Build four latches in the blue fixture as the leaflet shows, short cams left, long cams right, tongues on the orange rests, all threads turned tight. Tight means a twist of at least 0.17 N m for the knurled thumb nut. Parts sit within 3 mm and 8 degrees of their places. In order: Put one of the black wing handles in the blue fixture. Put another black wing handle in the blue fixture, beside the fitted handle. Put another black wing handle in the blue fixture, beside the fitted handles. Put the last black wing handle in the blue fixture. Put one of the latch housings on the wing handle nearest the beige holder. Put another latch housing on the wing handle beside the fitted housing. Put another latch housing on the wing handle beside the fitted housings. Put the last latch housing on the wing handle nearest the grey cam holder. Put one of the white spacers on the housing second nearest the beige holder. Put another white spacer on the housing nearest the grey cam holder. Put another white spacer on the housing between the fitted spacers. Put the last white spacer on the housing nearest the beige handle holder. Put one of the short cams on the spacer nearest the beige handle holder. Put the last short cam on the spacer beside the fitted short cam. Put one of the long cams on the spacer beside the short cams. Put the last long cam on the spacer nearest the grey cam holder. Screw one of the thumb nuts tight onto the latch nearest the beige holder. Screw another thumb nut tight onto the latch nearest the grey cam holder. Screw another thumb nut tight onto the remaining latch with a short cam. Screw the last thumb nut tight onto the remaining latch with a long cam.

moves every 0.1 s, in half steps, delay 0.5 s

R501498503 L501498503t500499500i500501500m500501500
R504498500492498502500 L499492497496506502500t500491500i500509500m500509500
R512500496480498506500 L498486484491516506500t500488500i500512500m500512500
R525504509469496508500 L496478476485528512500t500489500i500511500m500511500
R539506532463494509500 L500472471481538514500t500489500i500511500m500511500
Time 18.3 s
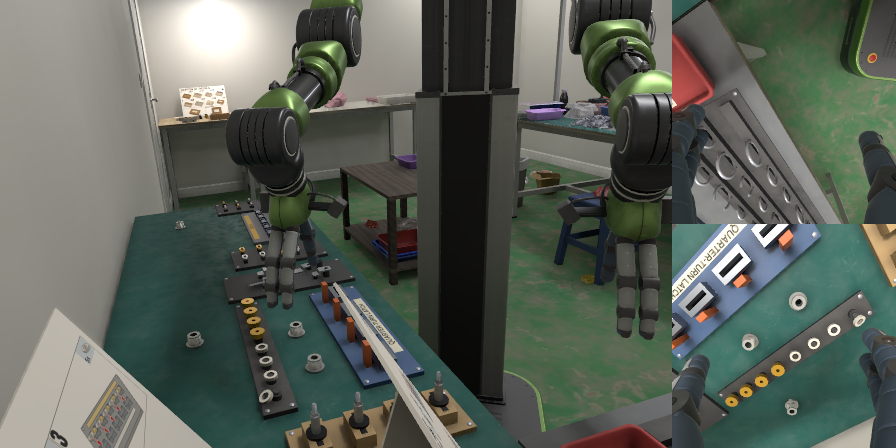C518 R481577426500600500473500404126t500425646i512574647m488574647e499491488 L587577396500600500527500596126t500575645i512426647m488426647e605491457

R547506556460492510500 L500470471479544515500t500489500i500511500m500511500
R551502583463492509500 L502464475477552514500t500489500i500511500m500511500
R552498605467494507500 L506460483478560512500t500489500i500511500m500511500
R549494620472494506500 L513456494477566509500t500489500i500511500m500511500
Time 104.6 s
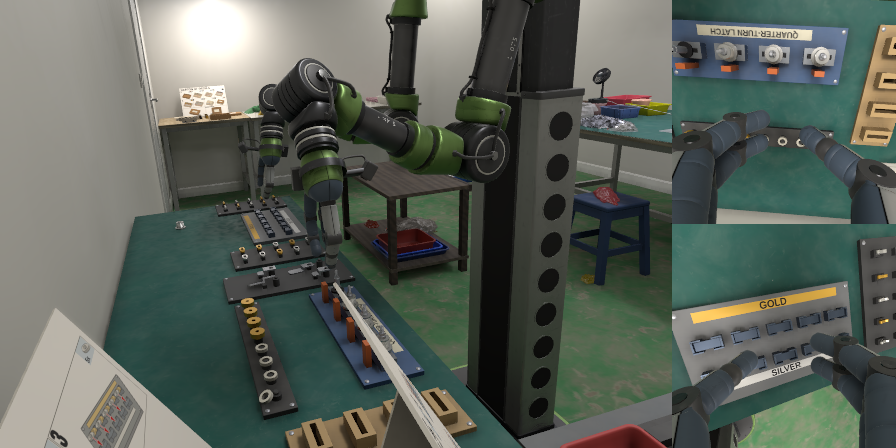C518 R444582591479594526486471595042t500470646i512529647m488529647e537546592 L492567422500600505525504403026t500522646i512479647m488479647e558542475

R364498534489586505500t500501500i500498500m500498500 L493506468496502502500
R365498535490584510500
R369500533494582513500 L501500498
R379500530495576514500
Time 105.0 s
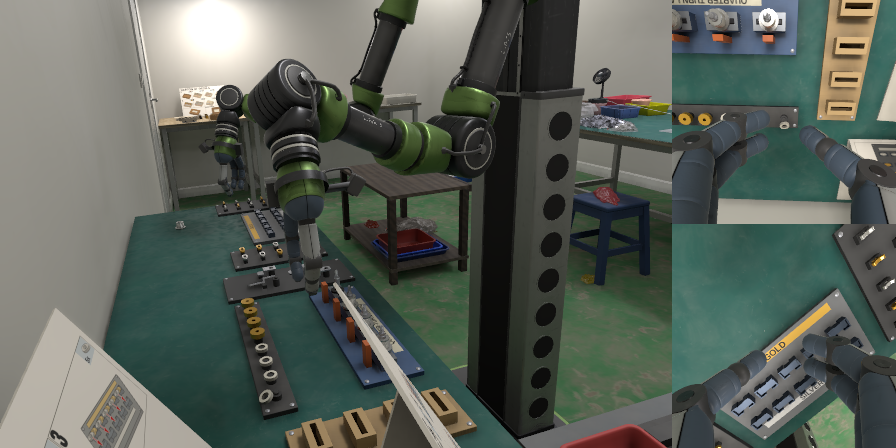C518 R420582596502598518533482593030t500476645i512524646m488524646e510539595 L487567400501600502522502403026t500522646i512479647m488479647e550537464

R404500523496560512500
R433500516499542509500
R465500508500522507500
R488498504502510504500
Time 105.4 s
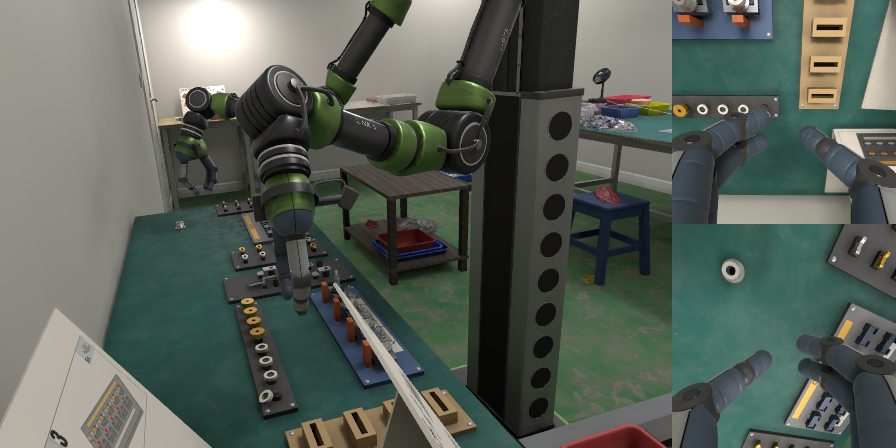C518 R397582601510599508574487566023t500480645i512520646m488520646e490528599 L484568392500600500521500402026t500522646i512479647m488479647e547535460

R500498500
hold
hold
hold
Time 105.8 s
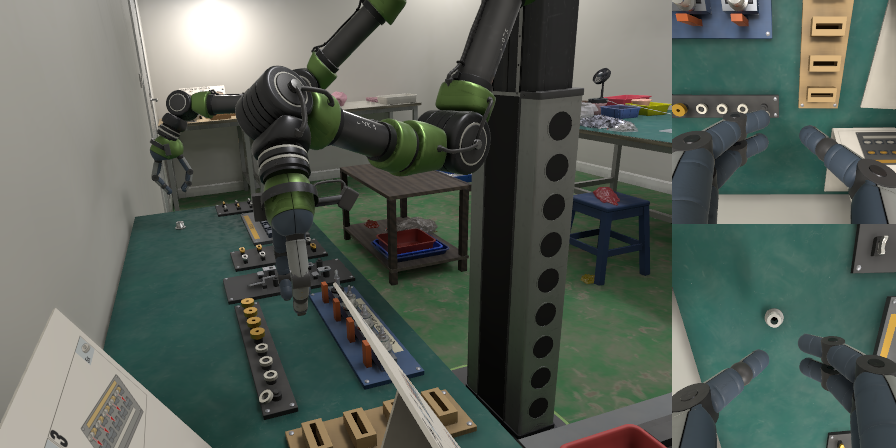C518 R378582606507600501594493534025t500478645i512520647m488520647e477516601 L484568392500600500521500402026t500522646i512479647m488479647e547535460

hold
hold
R504496501
hold
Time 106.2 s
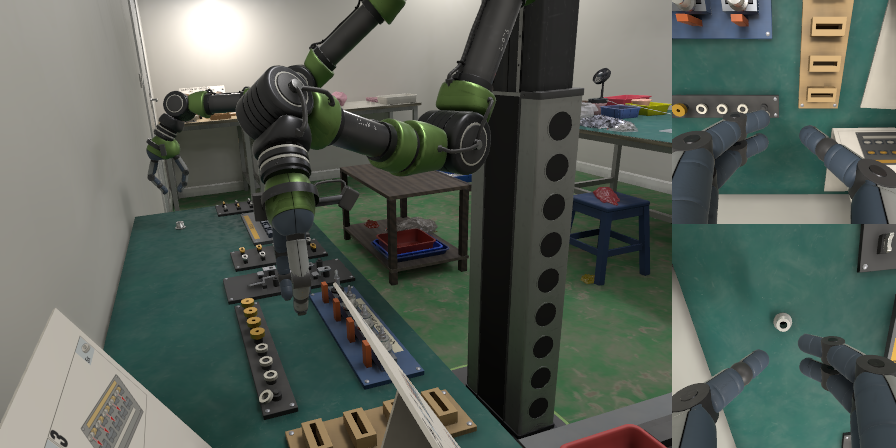C518 R377582606506600501595494530025t500478645i512520647m488520647e476515601 L484568392500600500521500402026t500522646i512479647m488479647e547535460

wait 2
L502500501
R503508500e498508499 L502508501e497508498
R503522500e498524499 L503524500e497524498
R504542501e497540500 L503544500e497542498
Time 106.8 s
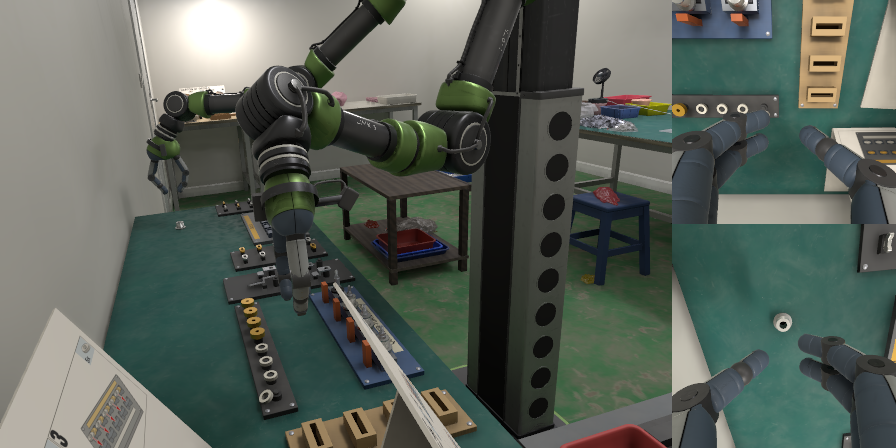C518 R377582606505600502595494530025t500478645i512520647m488520647e476515601 L484568392500600500521500402026t500522646i512479647m488479647e547535460

R503556500e496546499 L503558500e498550499
R502564501e496548499 L502564501e498554499
R502560501e496550499 L502562501e498554499
R503556500e496552499 L502558501e498554499
R503548500e498552499 L503548500e497552498
